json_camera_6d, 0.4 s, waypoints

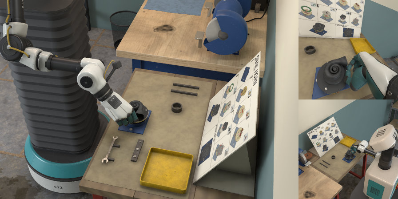R -66 73 1395, 27 55 79, 67 48 -57, 0, tips 18 38 105, 19 53 108, 6 44 67, -10 42 60, -22 40 55. Base. Camera 1010, 0 -76 -65
{"arm": {"position": [-0.066, 0.073, 1.395], "rotation": [0.688, -0.685, 0.241, 0.673, 0.477, -0.565], "gripper": 0.000, "thumb": [0.018, 0.038, 0.105], "index": [0.019, 0.053, 0.108], "middle": [0.006, 0.044, 0.067], "ring": [-0.010, 0.042, 0.060], "little": [-0.022, 0.040, 0.055]}, "base": [0.000, 0.000, 0.000]}

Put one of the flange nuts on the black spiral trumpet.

{"arm": {"position": [-0.066, 0.073, 1.397], "rotation": [0.689, -0.684, 0.240, 0.672, 0.479, -0.564], "gripper": 0.003, "thumb": [0.018, 0.032, 0.106], "index": [0.018, 0.058, 0.108], "middle": [0.006, 0.044, 0.068], "ring": [-0.010, 0.042, 0.061], "little": [-0.021, 0.040, 0.055]}, "base": [0.000, 0.000, 0.000]}
